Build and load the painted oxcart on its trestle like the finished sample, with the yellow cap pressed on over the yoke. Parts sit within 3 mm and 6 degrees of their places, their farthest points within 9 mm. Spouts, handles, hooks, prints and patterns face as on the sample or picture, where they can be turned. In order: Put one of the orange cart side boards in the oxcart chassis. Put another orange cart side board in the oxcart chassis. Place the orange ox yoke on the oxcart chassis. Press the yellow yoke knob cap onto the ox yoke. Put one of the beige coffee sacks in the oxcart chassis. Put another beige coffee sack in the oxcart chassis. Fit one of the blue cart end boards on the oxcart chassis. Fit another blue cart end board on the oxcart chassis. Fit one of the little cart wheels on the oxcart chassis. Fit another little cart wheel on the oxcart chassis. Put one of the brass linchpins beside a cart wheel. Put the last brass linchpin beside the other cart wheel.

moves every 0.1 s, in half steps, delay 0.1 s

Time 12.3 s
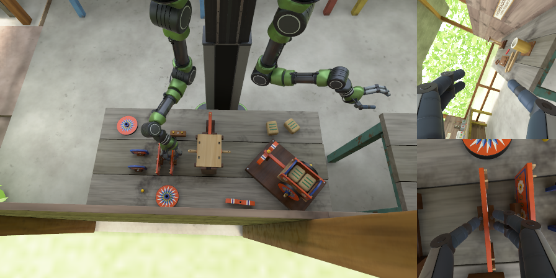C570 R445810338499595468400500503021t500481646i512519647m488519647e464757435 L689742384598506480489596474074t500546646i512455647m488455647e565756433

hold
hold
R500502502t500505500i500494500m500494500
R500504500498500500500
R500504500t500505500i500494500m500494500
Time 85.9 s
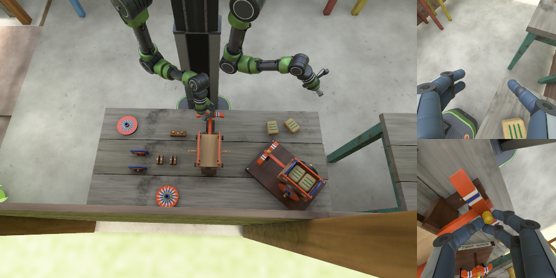C570 R498786392535593509541476588004t500488643i512518647m488500642e422757454 L635767421556576533538512408073t500546645i512455646m488456646e525756452

R498478504t500495502i500499500m500515503
Rt500496502m500509502
Ri500499500m500505501
hold
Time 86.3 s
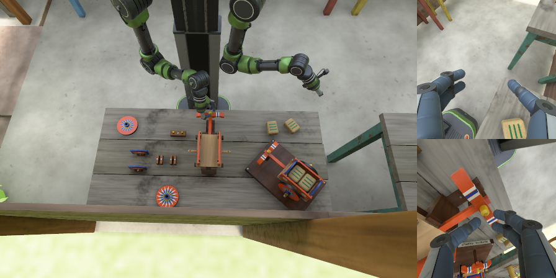C570 R498782392535593509541476588020t500481645i512520647m488517646e423757453 L635767421556576533538512408073t500546645i512455646m488456646e525756452

hold
Rt500505500i500495500m500496500
R500498502
Rt500505500i500495500
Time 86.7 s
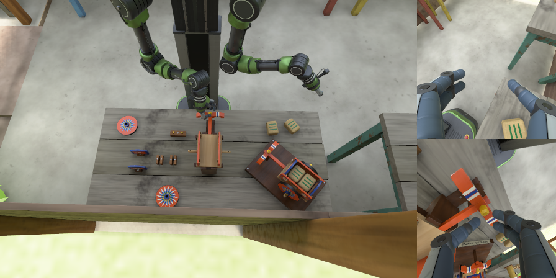C570 R498782392535593509541476588018t500482646i512517647m488517646e423757453 L635767421556576533538512408073t500546645i512455646m488456646e525756452

Rt500505500i500495500m500496500
Rt500505500i500495500m500496500
Rt500505500i500495500m500496500
Rt500505500i500494500m500496500
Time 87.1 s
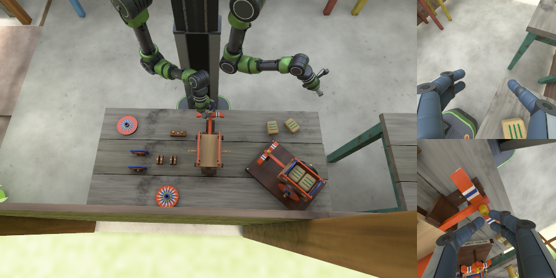C570 R498782392535593509541476588006t500488646i512512647m488512646e423757453 L635767421556576533538512408073t500546645i512455646m488456646e525756452

R498500502t500505500i500494500m500496500
R498504502t500504500i500495500m500496501
R498510502m500496501
R498516502m500498500
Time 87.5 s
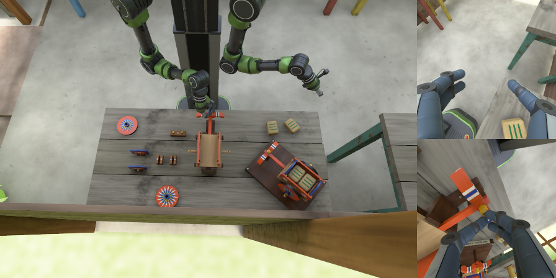C570 R498782392535593509541476588000t500494646i512506647m488508647e423757453 L635767421556576533538512408073t500546645i512455646m488456646e525756452

R498518502t500504498i500496498m500497498
R498520502t500506498i500494498m500497498
R498524502
R498528504t500506498m500498499
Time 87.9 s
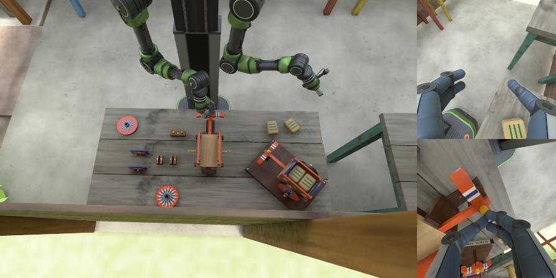C570 R498783392536593508541476588000t500495645i512506647m488505646e422757453 L635767421556576533538512408073t500546645i512455646m488456646e525756452

R500532504
R500534504
hold
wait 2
R500502502
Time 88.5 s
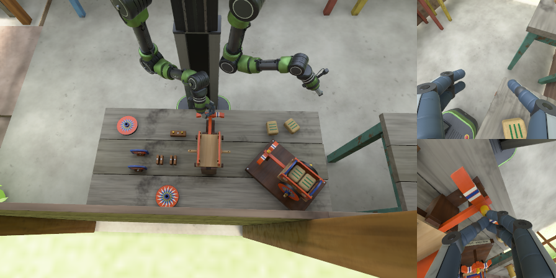C570 R498783391536593508541476588000t500496645i512509647m488505646e422757453 L635767421556576533538512408073t500546645i512455646m488456646e525756452

R500500506
R500490506
R500480506
R498480504
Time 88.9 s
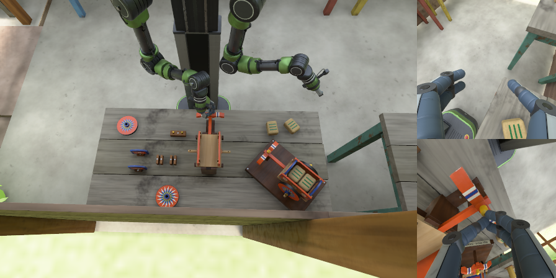C570 R498783392535593509541476588000t500497645i512505647m488505646e423757453 L635767421556576533538512408073t500546645i512455646m488456646e525756452

R498484502t500503498i500496498
R498492502i500496498
Rt500504498i500495498m500497499
Rt500507497i500493497m500495498
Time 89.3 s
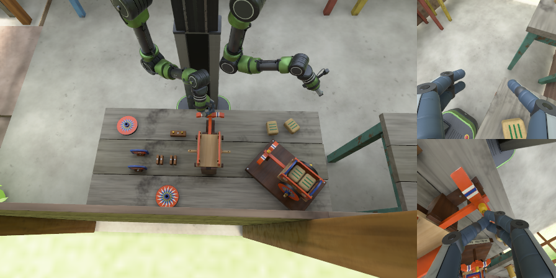C570 R498780392535593509541476588000t500497645i512504647m488506646e423757453 L635767421556576533538512408073t500546645i512455646m488456646e525756452

hold
Rt500506497
Rt500503498i500496498m500498499
Rt500501500i500498499m500500501
R498504500t500498500i500500499m500502500
R496508498498500498500t500491501i500507500m500508501
R496508498496500498500t500485501i500513500m500513500
R496506500t500485500i500514500m500512500
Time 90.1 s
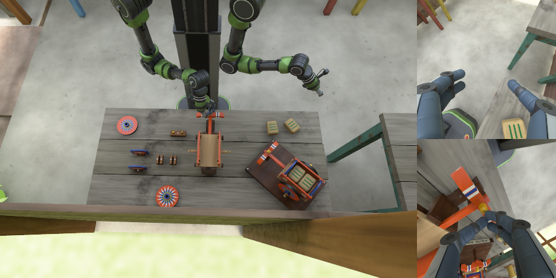C570 R498781392535593508541476588000t500492645i512507646m488510646e423757453 L635767421556576533538512408073t500546645i512455646m488456646e525756452

R498504502496500500500t500490500m500508500
R498502504494500500500
R500500506494500502500
R500500506494500502500
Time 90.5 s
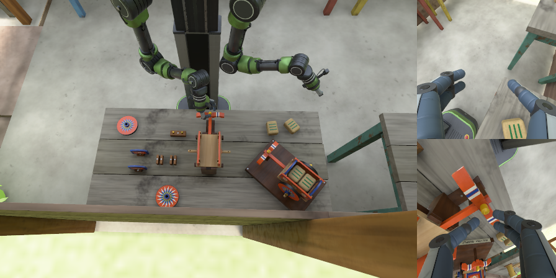C570 R498782392535593506541479589023t500479645i512519646m488519646e422757454 L635767421556576533538512408073t500546645i512455646m488456646e525756452

R500502506494500502500
R498506506
R498512504496500500500
R498520504
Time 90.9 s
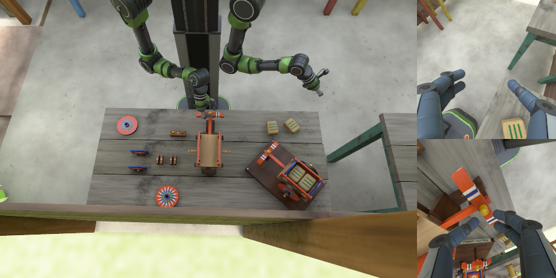C570 R498782392534594503541482589024t500479645i512520646m488520646e421757454 L635767421556576533538512408073t500546645i512455646m488456646e525756452

R498522502
R498520502
hold
hold
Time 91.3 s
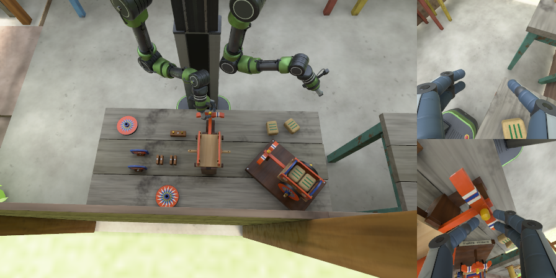C570 R498786392534594503541482589024t500479645i512520646m488520646e420757455 L635767421556576533538512408073t500546645i512455646m488456646e525756452

R500502502
hold
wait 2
R498500500t500501500i500499500m500499500
R498502500t500505500i500495500m500495500
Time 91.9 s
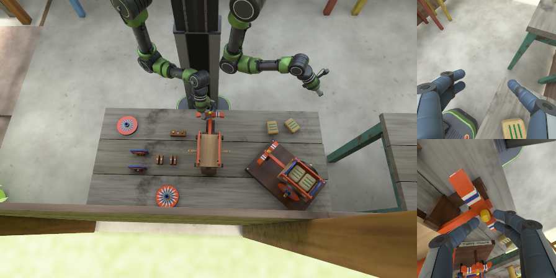C570 R498786392534594503541482589024t500479645i512520646m488520646e419757455 L635767421556576533538512408073t500546645i512455646m488456646e525756452

hold
Rt500505500i500495500m500495500
Rt500505500i500495500m500495500
Rt500505500i500495500m500495500
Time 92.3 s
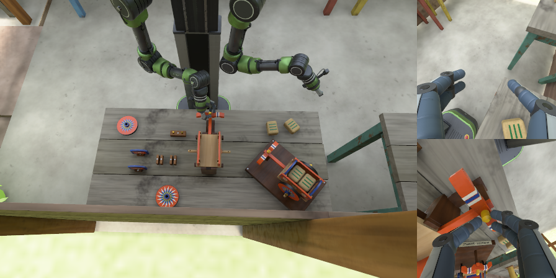C570 R498787392535594503541482589013t500484645i512515647m488514647e419757455 L635767421556576533538512408073t500546645i512455646m488456646e525756452

Rt500505500i500501500m500495500
Rt500499500i500501500m500495500
Rm500495500
Rm500495500
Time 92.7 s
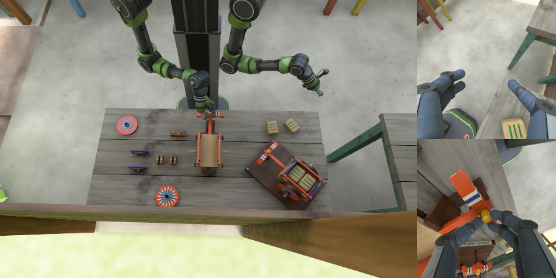C570 R498787392535594503541482589009t500486646i512515647m488509647e419757455 L635767421556576533538512408073t500546645i512455646m488456646e525756452

R500496504t500505499i500496499m500498499
R498492502t500511496i500492497m500496497
R498492502t500516493i500488495m500493495
Rt500515493i500487495m500493496
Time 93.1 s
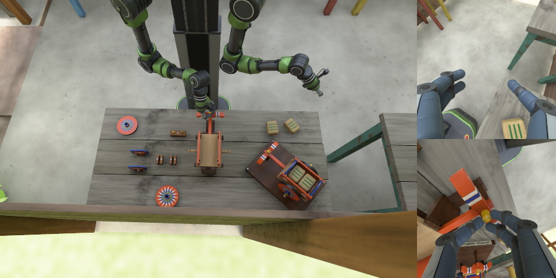C570 R498786392534594503541482589004t500488645i512514647m488504645e419757455 L635767421556576533538512408073t500546645i512455646m488456646e525756452

hold
hold
R500498504t500509496i500490496 L500498498506506498500
R500502504t500503499i500496499m500499500 L504498490514512496500
R498504504t500499500i500501500m500501500 L509496478530522491500
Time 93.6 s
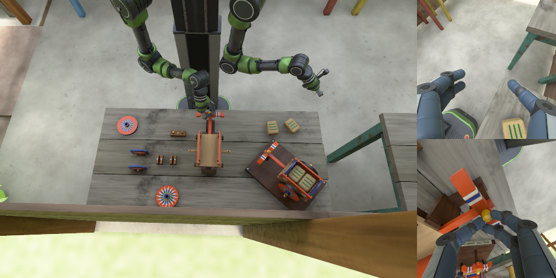C570 R498786392535594503541482589001t500489645i512514647m488499642e420757455 L635767421556575534538513408073t500546645i512455646m488456646e525756452

R498502504t500498500i500502500m500503500 L515496466542532487500
R498488502t500497500i500504500m500505501 L519494458552540485500
R496470500t500497500i500504500m500506501 L523490451556546485500
R488444490500502500500t500487500i500511500m500519503 L523490447558548485500
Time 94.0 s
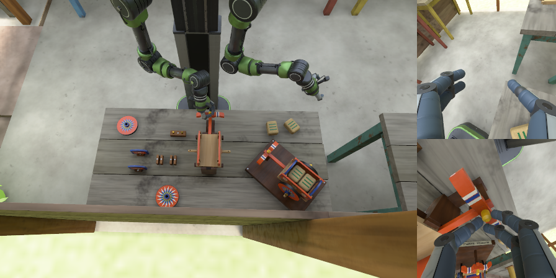C570 R498786392535594503541482589006t500486645i512516647m488502642e419757455 L637766416566565538525529408073t500546645i512455646m488456646e527756452

R473424479t500480500i500518499m500522503 L523490445558550485500
R453410463498504498500t500475500i500524499m500528503 L519494446558550485500
R433406450498506496500t500474500i500526500m500532502 L517496448558550487500
R413412442498508496500t500473500i500527500m500534501 L513500450558552487500
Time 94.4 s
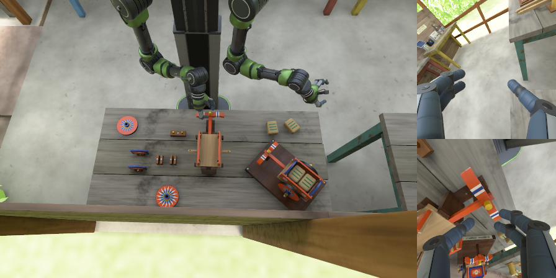C570 R495776389535594502542482589045t500467645i512534647m488524646e422757453 L642764407581546536505557418073t500546645i512455646m488456646e531757451

R399422440498512496500t500473500i500523500m500533500 L509504452558552489500
R387436441498514496500t500475500i500523500m500529499 L503508454558552489500
R377448445496516496500 L501512456558552489500
R371460449496518494500i500509499m500509499 L495516460558552491500
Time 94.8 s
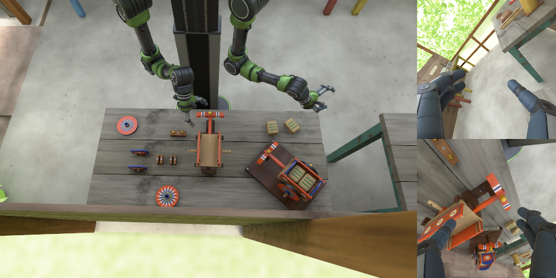C570 R480763379538593499546482587115t500433646i512565647m488565648e424757452 L644765399592530524489580442073t500546645i512455646m488456646e532757450

R365468455496520494500 L493520462558554491500
R361478459496524494500 L487524466558554493500
R359484465496526494500 L485528468556554493500
R357492471496530494500 L481530470556554495500
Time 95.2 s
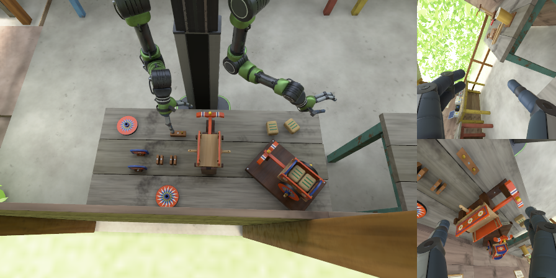C570 R459757371541591494555481582126t500425646i512574647m488574647e424757452 L644768392598520504481595475073t500546645i512455646m488456646e530757452

R357498475496532492500 L479532474556554495500
R356502482496536492500 L477536477556554497500
R356506488494538492500 L476538481556554497500
R356508493494540490500 L474540483556554497500
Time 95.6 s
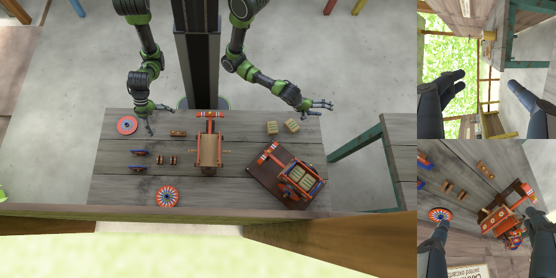C570 R437756366543589485567480572126t500425646i512574647m488574647e424757454 L641773386596520481482598511073t500546645i512455646m488456646e528756454

R356512499492542490500 L470540487556556499500
R354512506492546490500 L468542489558556499500
R354512512490550490500 L468542491556556501500
R356512519488554490500 L468544493556554501500
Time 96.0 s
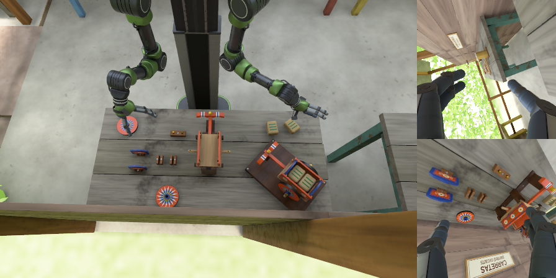C570 R413758364544585472580477556126t500425646i512574647m488574647e426757456 L636779383587528460492589545073t500546645i512455646m488456646e526756456

R359512527488556490500 L468544497556554501500
R361512535486558490500 L466544501556554503500
R361510541484560490500 L466544503556554503500
R363508547482562492500 L466544505556554505500
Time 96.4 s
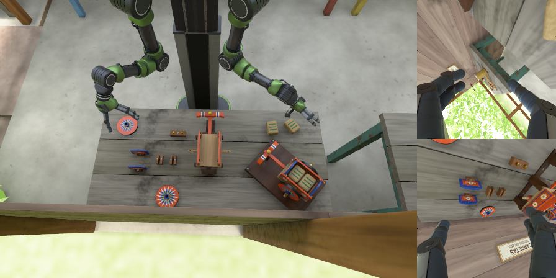C570 R390759367538580454592475531126t500425646i512574647m488574647e428757457 L630787381572543446510571570073t500546645i512455646m488456646e525756457

R367506553482564492500 L466544507556556505500
R369504557480566494500 L466542509556556507500
R371502561480566496500 L466540513556554507500
R374500565480566498500 L466540515558554507500
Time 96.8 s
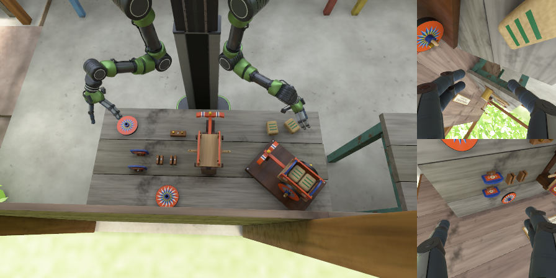C570 R368760374522573436596472501126t500425646i512574647m488574647e432756457 L625795382554562444532547582073t500546645i512455646m488456646e525756457

R376500567480566500500 L468538517558554507500
R378500567480564500500 L470536519556554509500
R386498565482562502500 L473532523556554509500
R405498554486550502500 L473530525556552511500
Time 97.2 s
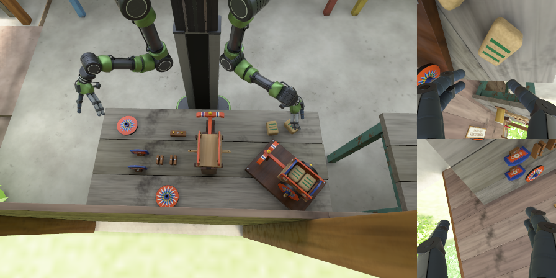C570 R347760384498565424591469471126t500425646i512574647m488574647e434756456 L619801384535581453555522580073t500546645i512455646m488456646e527756455

R431498540490538504500 L475528525554550511500
R459498525 L480522520544540509500
R480498512496512502500 L486516516532530505500
L492510510518518504500
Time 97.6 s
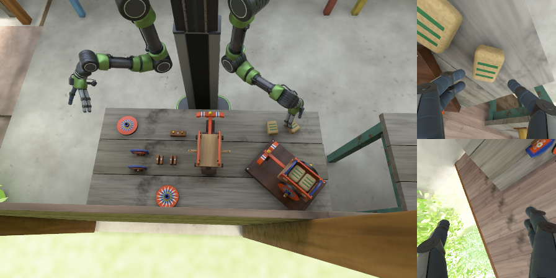C570 R334760391479560422582468453126t500425646i512574647m488574647e433756455 L614806388520594472575504566073t500546645i512455646m488456646e529757453

hold
hold
hold
hold
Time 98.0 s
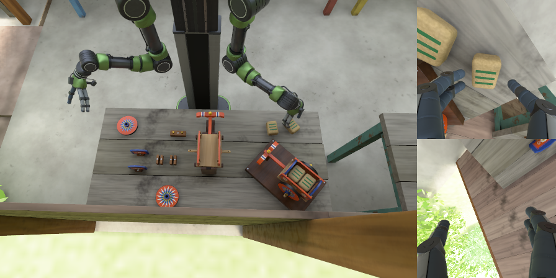C570 R333760392477559422581468451126t500425646i512574647m488574647e433756455 L613808390516596478580500560073t500546645i512455646m488456646e530757453

hold
hold
hold
R502500502
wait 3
L502508498500502500500
L502518492502506500500
L504530488
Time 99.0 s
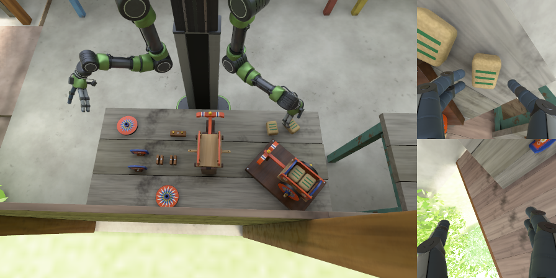C570 R333760392477559422581468451126t500425646i512574647m488574647e434756455 L613808390516596478580500560073t500546645i512455646m488456646e530757453

L506538488500506500500
R500500500 L508538490
L506534492
hold
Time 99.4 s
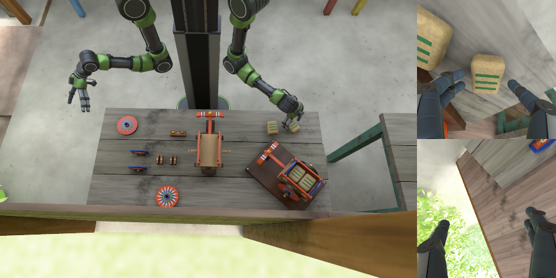C570 R333760392477559422581468451126t500425646i512574647m488574647e434756455 L614813387516596478582500557073t500546645i512455646m488456646e531757452

hold
hold
hold
L500504500t500495500i500504500m500504500
L502506500t500488500i500512500m500512500
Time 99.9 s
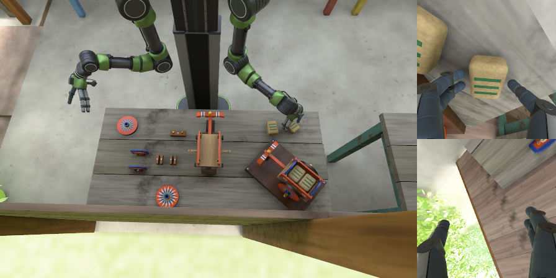C570 R333760392477559422581468451126t500425646i512574647m488574647e434756455 L615816387516596477582500557073t500546645i512455646m488456646e531757451

L502506500t500488500i500512500m500512500
Lt500499500i500501500m500501500
Lt500497500i500502500m500502500
Lt500491498i500506499m500506499
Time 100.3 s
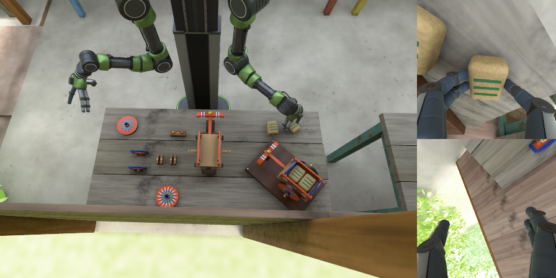C570 R333760392477559422581468451126t500425646i512574647m488574647e434756455 L615817386516596477582500557058t500538645i512463647m488463647e532757451

Lt500485497i500511498m500511498
hold
Lt500487498i500512499m500512499
L500496502
L498484502
L496466500500502500500i500511498m500511498
L478440495500514502500
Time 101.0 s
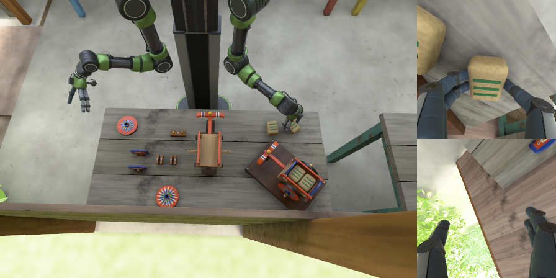C570 R333760392477559422581468451126t500425646i512574647m488574647e434756455 L615817387516596477582500557053t500535645i512465647m488465647e532757451

L456418487500530506500
L430406482500544510500
L413402476500552510500
L401406472500558510500
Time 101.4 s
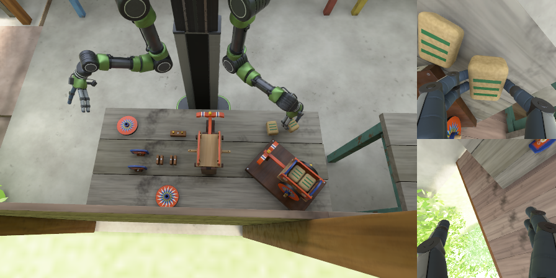C570 R333760392477559422581468451126t500425646i512574647m488574647e434756455 L609806385510597476589502546053t500535645i512465647m488465647e529757453

L393410469500560510500
L389416467500562510500
L385422465500562510500
L381428463500562510500
